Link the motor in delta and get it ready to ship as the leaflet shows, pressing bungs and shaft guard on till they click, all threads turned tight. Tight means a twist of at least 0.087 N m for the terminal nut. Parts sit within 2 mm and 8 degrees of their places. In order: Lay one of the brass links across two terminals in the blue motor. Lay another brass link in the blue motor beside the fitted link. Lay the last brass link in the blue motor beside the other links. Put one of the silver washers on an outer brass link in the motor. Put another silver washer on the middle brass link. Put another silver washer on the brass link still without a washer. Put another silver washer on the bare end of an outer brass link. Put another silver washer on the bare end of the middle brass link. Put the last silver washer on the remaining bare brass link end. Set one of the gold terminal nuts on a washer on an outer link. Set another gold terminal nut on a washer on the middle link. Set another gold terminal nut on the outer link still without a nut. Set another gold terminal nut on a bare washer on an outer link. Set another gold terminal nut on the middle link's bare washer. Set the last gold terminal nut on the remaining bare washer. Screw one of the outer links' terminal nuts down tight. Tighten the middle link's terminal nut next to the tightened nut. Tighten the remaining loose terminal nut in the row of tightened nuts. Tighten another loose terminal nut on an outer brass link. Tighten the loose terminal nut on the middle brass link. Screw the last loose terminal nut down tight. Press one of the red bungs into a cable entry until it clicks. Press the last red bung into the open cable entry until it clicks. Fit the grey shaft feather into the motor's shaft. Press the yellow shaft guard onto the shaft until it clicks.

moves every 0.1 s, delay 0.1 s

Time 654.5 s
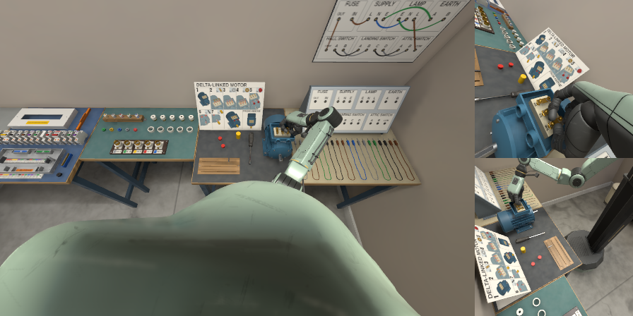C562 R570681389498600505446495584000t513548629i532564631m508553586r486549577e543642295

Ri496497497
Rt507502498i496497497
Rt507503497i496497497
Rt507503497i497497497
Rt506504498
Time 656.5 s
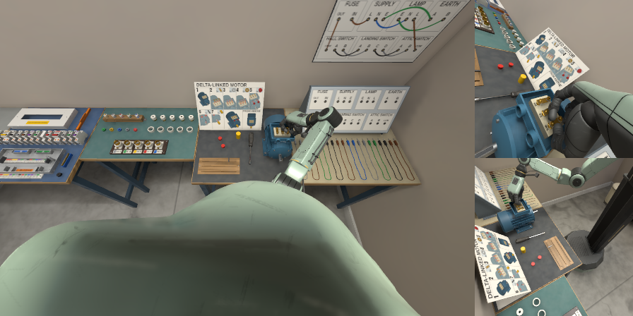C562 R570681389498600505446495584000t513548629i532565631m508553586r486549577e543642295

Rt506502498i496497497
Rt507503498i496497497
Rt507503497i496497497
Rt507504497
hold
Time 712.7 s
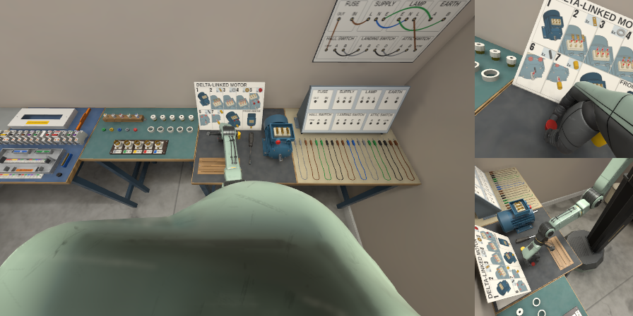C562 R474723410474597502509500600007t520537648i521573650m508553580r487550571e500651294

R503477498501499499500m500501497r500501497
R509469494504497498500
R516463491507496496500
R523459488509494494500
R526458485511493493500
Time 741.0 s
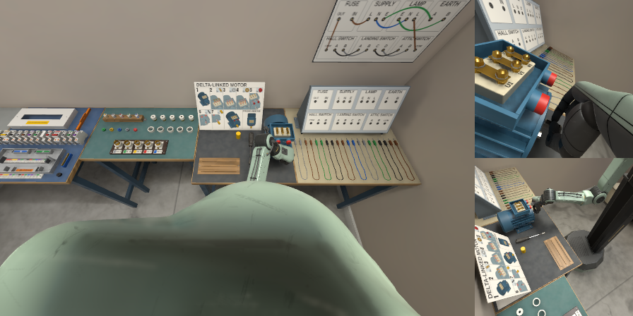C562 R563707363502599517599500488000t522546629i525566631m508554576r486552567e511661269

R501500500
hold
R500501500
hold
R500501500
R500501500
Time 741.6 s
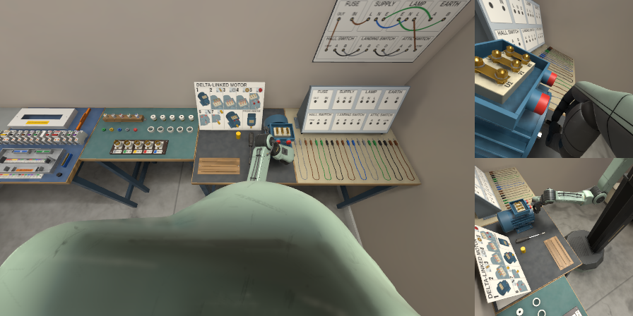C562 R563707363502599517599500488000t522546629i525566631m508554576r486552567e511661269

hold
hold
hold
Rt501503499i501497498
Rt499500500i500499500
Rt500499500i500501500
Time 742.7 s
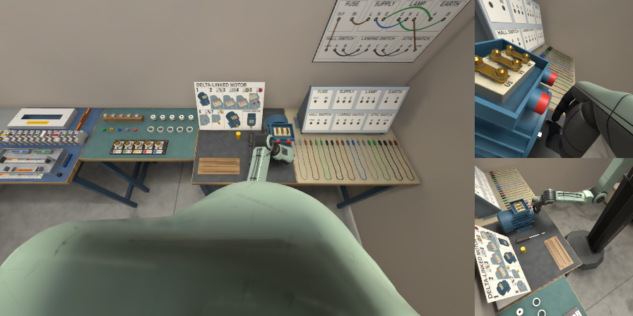C562 R563707363502599517599500488000t522544629i525568631m508554576r486552567e511661269

Rt500497500m500499507r500499506
Rm500500507r500499506
Rm500500507r500499506
Rm500498505r500498505
Rm500499505r500498504
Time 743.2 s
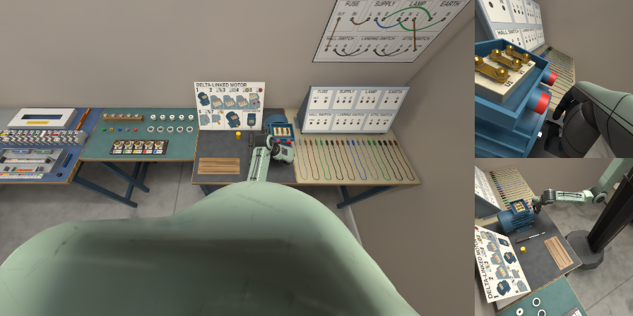C562 R563707363502599517599500488003t522540629i524572631m508553586r487550576e511661269

hold
Rr500500502
R500496500r500500501
R500488500
R500478500
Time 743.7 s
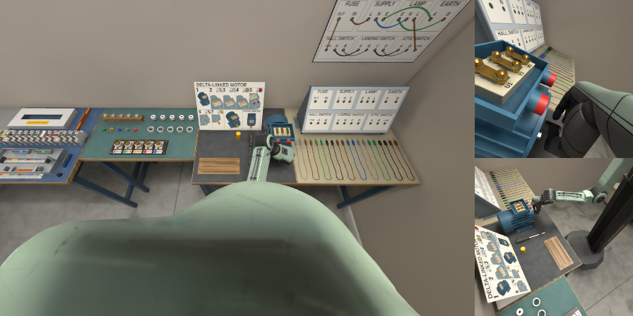C562 R563706363502599517599500488003t522540629i524572631m508552589r487549580e511661269

R500469500
R500469500
R500477500
R500487500
R500494500
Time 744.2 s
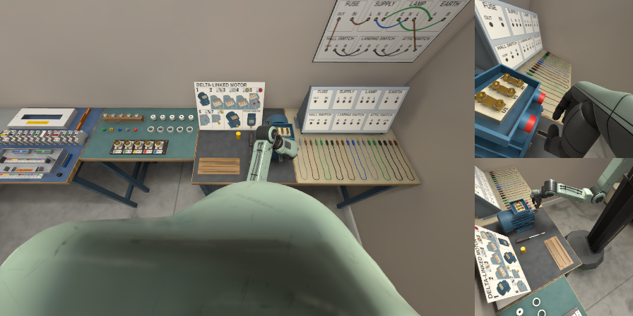C562 R563692363502598517599500488003t522540629i524572631m508552589r487549580e512660272

R500499500
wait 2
Rt501499501i500502502
Rt501492509i498512512
Rt500474519i496532519
Rt499457518i496544514
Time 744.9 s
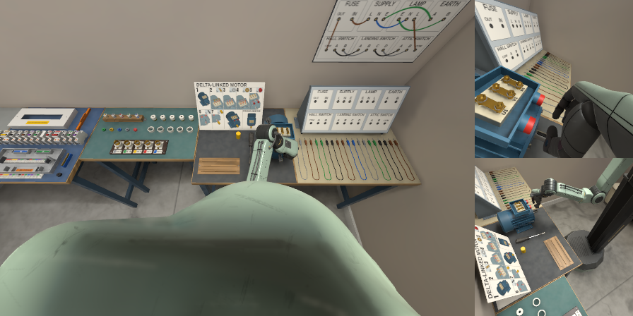C562 R563691363502599517599500488012t523535635i522580640m508553589r487549580e512660272

Rt500462510i499537504
Rt498473500i500518499
Rt498487497i500508498
Rt498494498
hold
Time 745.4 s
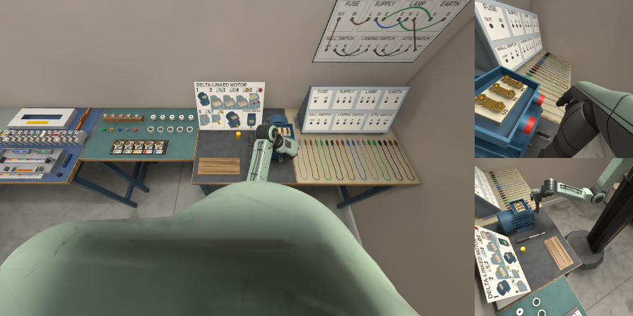C562 R563691363502599517599500488081t520488648i520624649m508553590r487549580e512660272

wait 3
Ri500501500
R499499500t500507502i500498501
R495497497501499500500t500510501i500494501
R489494494501498500500t500512501i500491501
R484492491501498501500t500511500i500491500
R481489489501497501500t500511500i500493499
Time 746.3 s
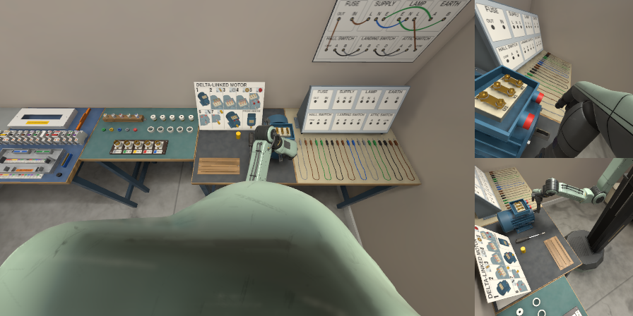C562 R560690361502598518599500490069t520497649i520617651m508553590r487549580e511661270

R476487486501495501500t500511500i500492499
R471485485501494501500t500511500i500491500
R468488489502492501500t500511500i500490500
R467492496503489502500t500510500i500490500
R469497505503487502500t500510500i500489500
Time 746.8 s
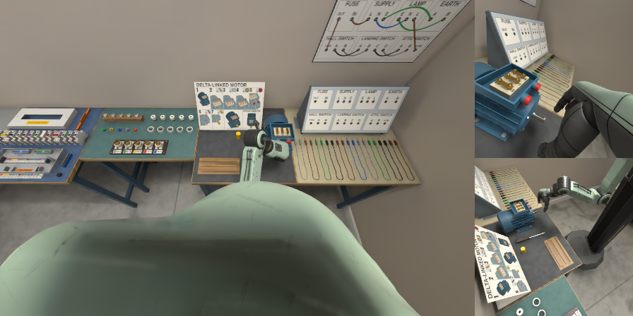C562 R546683355499598521600501500045t520514649i520603650m508553590r487548580e507663261

R472502513504487502500t500509500i500489500
R476507519504486503500t500498500i500499500
R479510523504485503500t500503499i500495499m500500498r500500498
R481512527504485503500t499500500i500498500m499500500r500499500
R482514530505485503500t500504500i500496500r500500501
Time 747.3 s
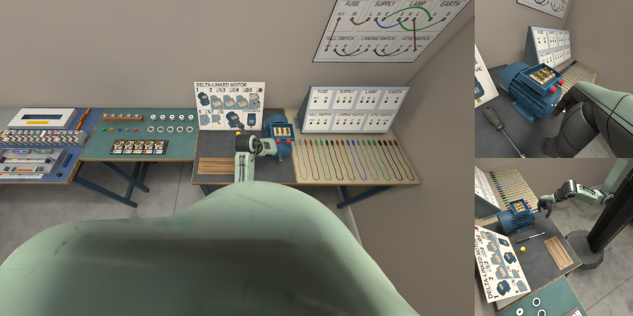C562 R531684363489596526597504526032t520521649i520592650m508553589r487548579e506663257

R483516532505484503500t500500501i500500501m500500501r500500501
R485517533505484503500t500505500i500495500m500500499r500501499
R486518535506484502500t500501500i500498500m500500501r500500499
R486518537506484502500t500504499i500497499m500500501
R486519538506484503500t500499500i499500500r500500501
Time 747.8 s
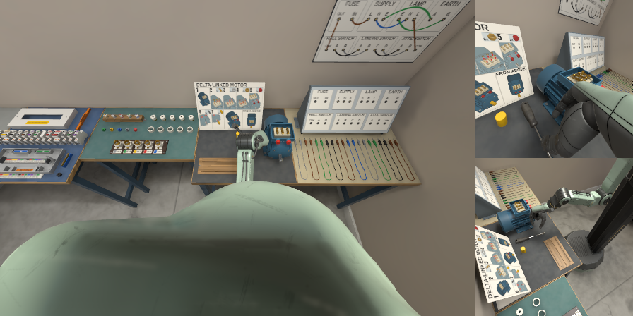C562 R521693380476593528584505554024t520526649i520587650m508552589r487549579e507663262

R487519538506484503500
R487519538506484503500
R486519539506484503500i500499500
R487519537505485502500
R488518534505486502500
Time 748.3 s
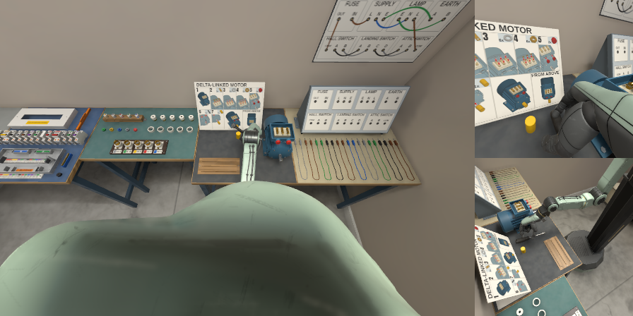C562 R512704401463589527563503578025t520526649i519587650m508552590r487549580e509659274

R491516524504490502500
R494514513
R497508504501499500500
R500502501
hold
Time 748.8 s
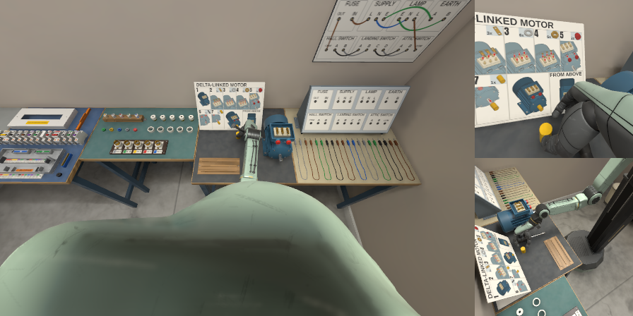C562 R507712412457587525550500587025t520526649i519587650m508552590r487549580e510656285

hold
R498505501
R496510502
R496511502
R496510502
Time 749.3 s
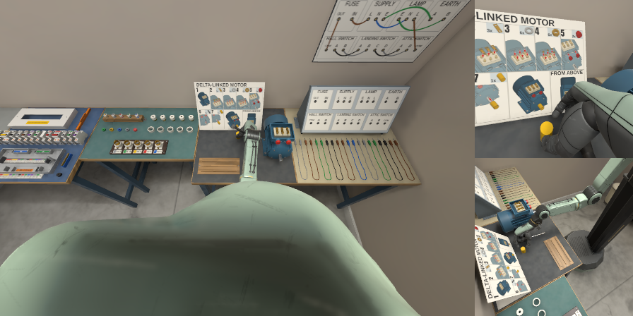C562 R506714413457587525550500587025t520526649i519587650m508552590r487549580e510655285

R496509502
R497507502
R498504501
hold
hold
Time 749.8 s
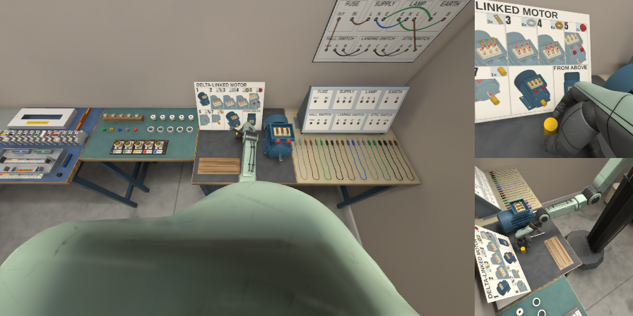C562 R504718414457587525550500587025t520526649i519587650m508552590r487549580e510655287

hold
Rt500504500i500496500
Rt500505500i501495500
Rt500505500i501495500
Rt500505500i501495500
Rt500504500i500495500
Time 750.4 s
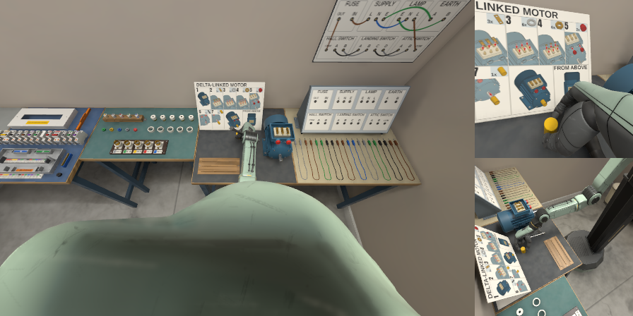C562 R504718414457587525550500586017t520531649i520582650m508552590r487549580e510655287

Rt500504500i500495500
Rt500501500i500498500
Rt501515496i502485496m500500498r500500498
Rt503532488i505470488m500499496r500500496
Rt505543481i508459480
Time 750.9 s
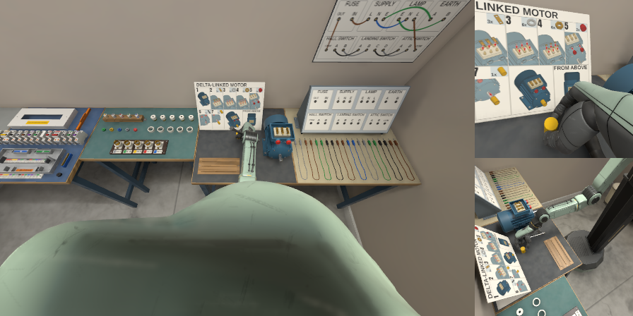C562 R504718414457587525550500586011t520535649i521578650m508552589r487549579e510655287

Rm500500496r500500496
Rt505542481i508459480m500500496r500500497
Rm500500496r500500497
Rt506541481m500500496r500501497
hold
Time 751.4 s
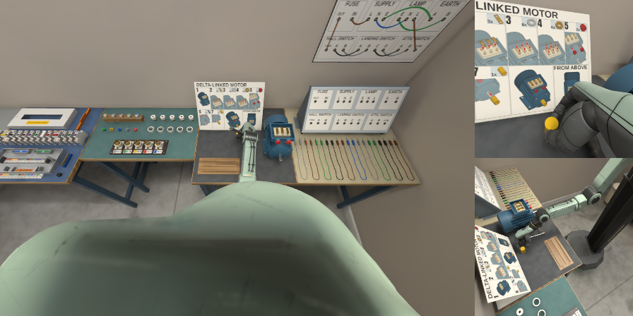C562 R504718414457587525550500586009t518536648i521577650m508552582r487549573e509655287

R500495500m500500496r500501497
R500487500
R503482494502499498500m500501497r500501497
R507481482505495495500
R512484470507492493500
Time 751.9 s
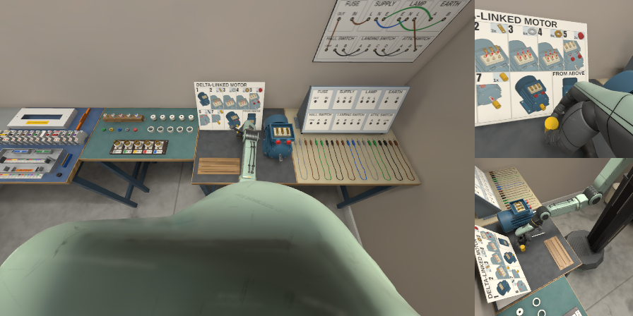C562 R505712412459587526549497587009t518537648i521578650m508552577r486550569e509656284

R515489462510490491500t508541482m500501499r500501499
R517493458511489490500
R518494458511489489500
R517495461511489489500
R516497465510489490500
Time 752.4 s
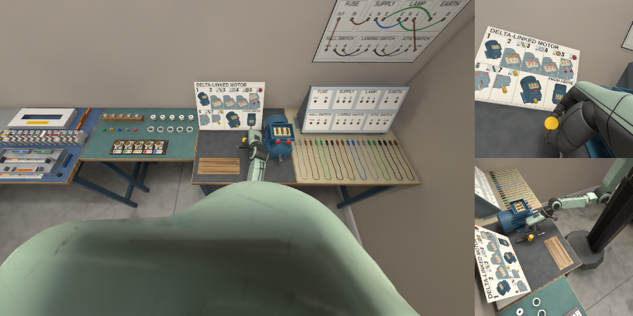C562 R514707391469588536529472592010t519536648i521577650m508554576r486552568e509663261

R516498468509490491500
R515498471509491491500
R515499473509491491500
R515500473509490491500
R515500474509490491500
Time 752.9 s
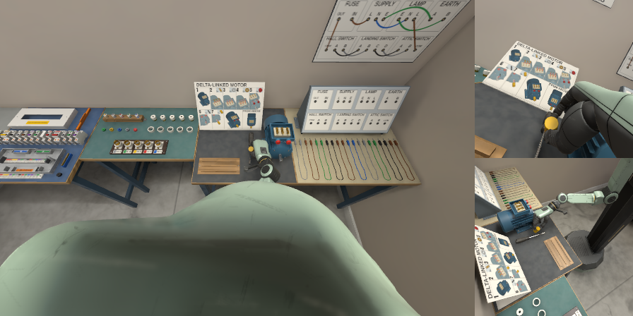C562 R523705375478585547505453588010t519536648i521577650m508554576r486552568e505664244

R516500475510490490500
R518500474510489490500
R519500474510489489500
R518501474511489489500t508541481
R518502474511489489500
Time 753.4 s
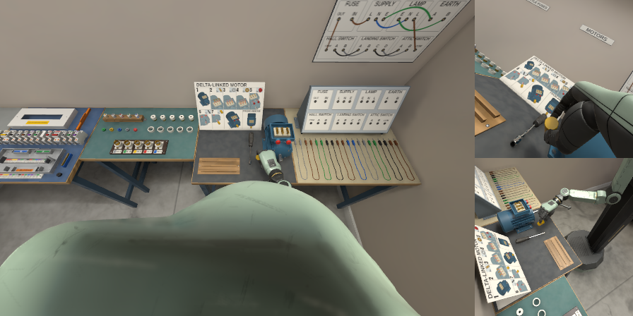C562 R533704361484579560478438575010t519536648i521577650m508554576r486552568e502664239

R518501475510489489500
R518502476510489489500
R519503477510488489500
R519503477509488489500
R519503478509489489500
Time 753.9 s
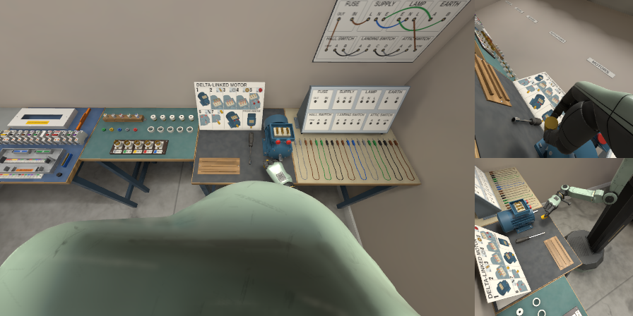C562 R543704348485567573450432553010t520536648i521577650m508554576r486552568e503664243

R519503479510489489500
R519503479510488489500
R520503481509488489500
R520503483509488489500
R519504485509488489500
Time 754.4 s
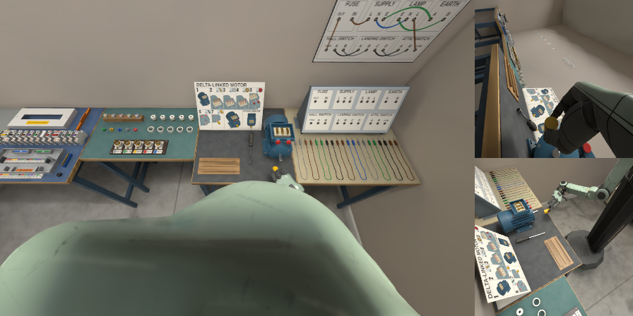C562 R554705337483554582428436526010t520536648i521577650m508554576r486552568e514663249

R519504489509488489500
R518505503508490489500
R515507522506491491500
R510507530504494494500
R505504525
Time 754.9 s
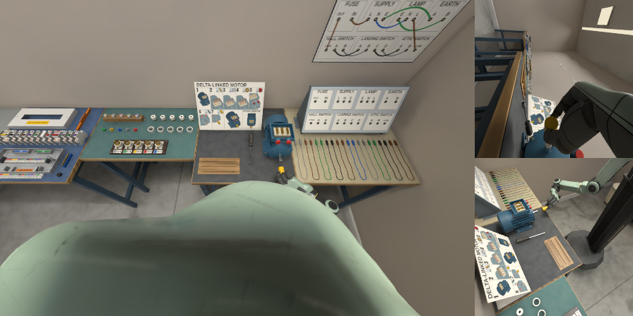C562 R562707340476543587414449502010t520536648i521577650m508554576r486552568e532660257

R501501515499499499500
R499500505
hold
hold
hold
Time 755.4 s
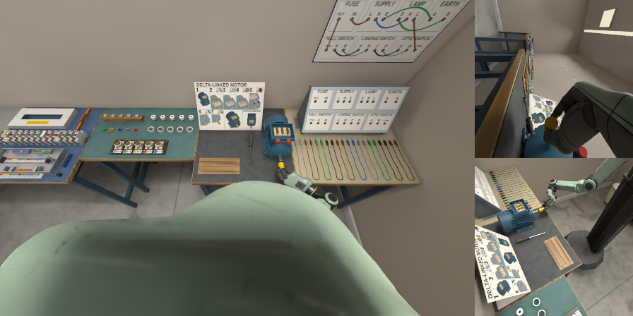C562 R563707345475544587413450500010t520536648i521577650m508554576r486552568e538657262

R501500506501499500500
R502500510
R502500513500499500500
R500500514
R500500514
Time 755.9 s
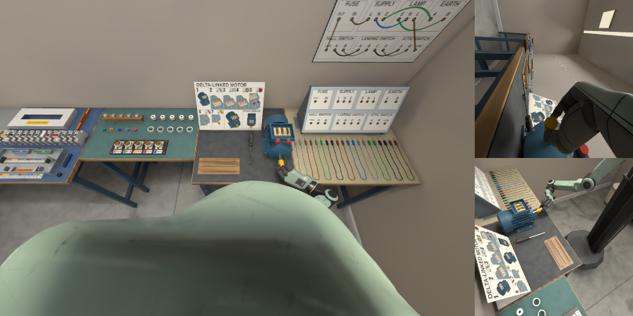C562 R564707350474543587413450499010t520536648i521577650m508554576r486552568e541656265

R500500513
R500499511
R500500509
R500500509
R500500509
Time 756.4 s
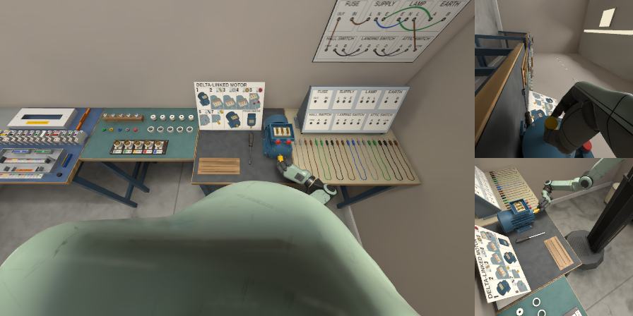C562 R564708356474543586413450499010t520536648i521577650m508554576r486552568e544653269

R500500507
R500500506
R500500506
R500500509
R500500511
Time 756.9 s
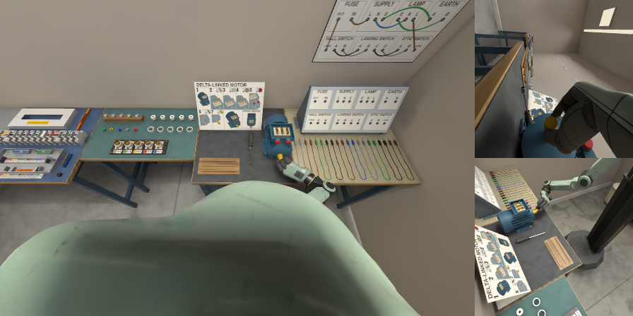C561 R563708359474543586414450499010t522536648i521577650m508554576r486552568e545652272

R500500512
R500500514t502541481
R500501516
hold
hold
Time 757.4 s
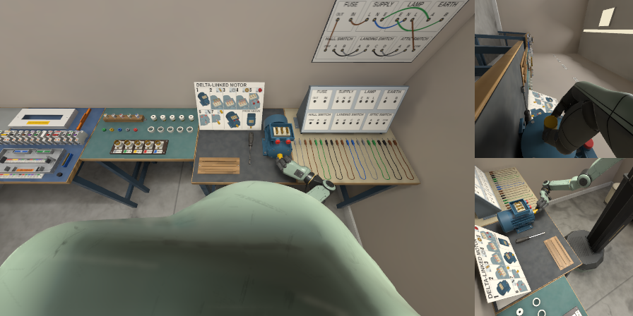C561 R563707361473543586414450498010t523536648i522577649m508554576r486552568e546651274

hold
R500501510
R499501505
R500501501
R500501498
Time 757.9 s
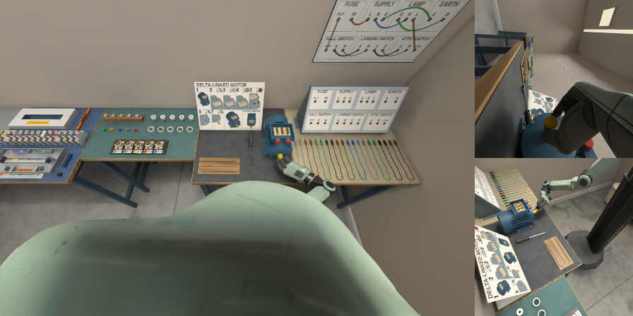C562 R563707359474543586413450499010t522536648i521577649m508554576r486552568e546652272

hold
hold
Rt503533488i505468487
R501500499t501511497i502489497
R500501499t500499500i499500500
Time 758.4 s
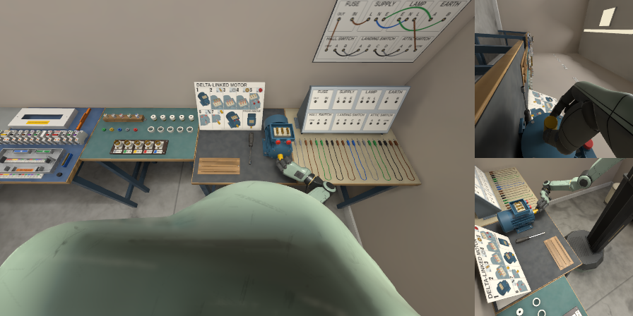C562 R564707359474543587414450499010t523536648i528578650m508554576r486552568e545652271

Ri494500499
Rt500499500i499500500
Rt500499500i498499500
Rt500497499i498501499
Rt500492500i497505499m500499504r500499503
Rt499493500i497508499m500499508r500499506
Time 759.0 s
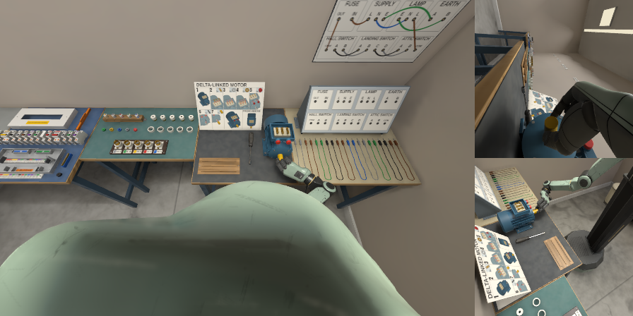C562 R564708358474543586413450499015t521533648i521581650m508554576r486552568e545652271

Rt499495501i499507500m500498509r500499506
Ri500502500m500500507r500499507
Ri500498500m500500505r500499506
Rr500498505
Rm500500503
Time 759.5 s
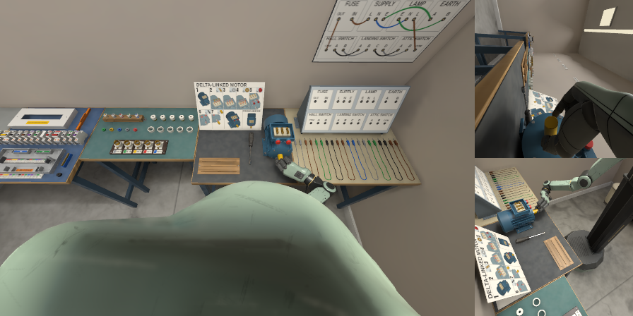C562 R564708358474543586413450499025t520526649i519588650m508552587r487550577e545652271

hold
R499500499t500498500i500502500
R499499491t500494500i500506500
R500496482t500491500i500509500
R500491475t500489500i500511500
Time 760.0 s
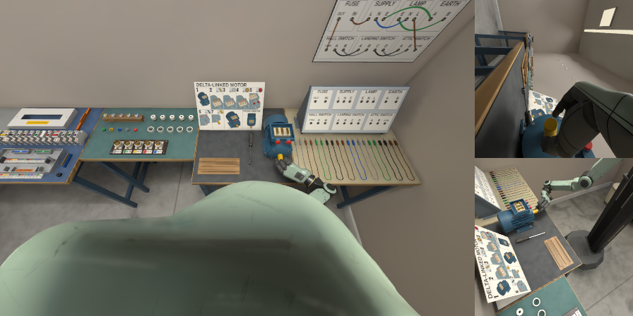C562 R564707355474543586413450499030t520522649i520590650m508552590r487548580e544653269

R500485473t500490500i500510500
R499476473
R499469476
R499474482
R500482489
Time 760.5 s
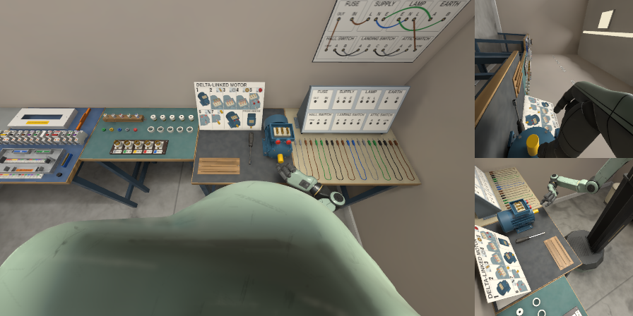C562 R564695342475544586413451499047t520511649i519602650m508552590r487548580e534659259

R500491495
hold
hold
hold
hold
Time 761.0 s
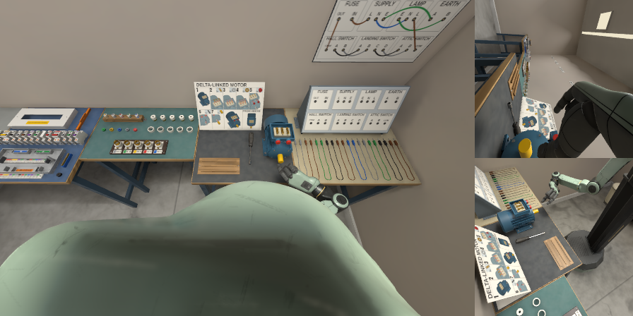C562 R563692339474543586413450499047t520511649i519602650m508552590r487548580e532660257

hold
hold
hold
hold
hold
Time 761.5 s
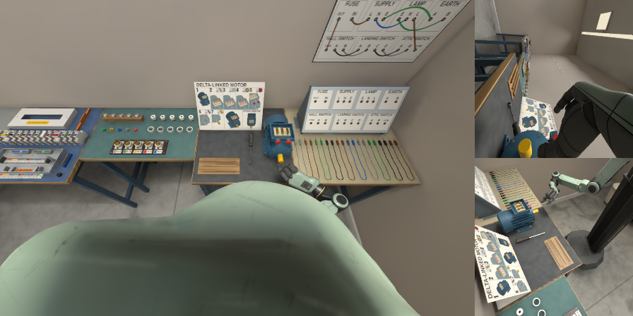C562 R563692340474543586413450499047t520511649i519602650m508552590r487548580e532660257

hold
hold
hold
hold
hold
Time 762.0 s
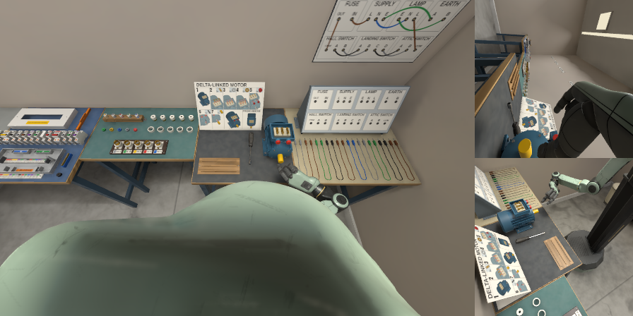C562 R563692340474543586413450499047t520511649i519602650m508552590r487548580e532660257

done
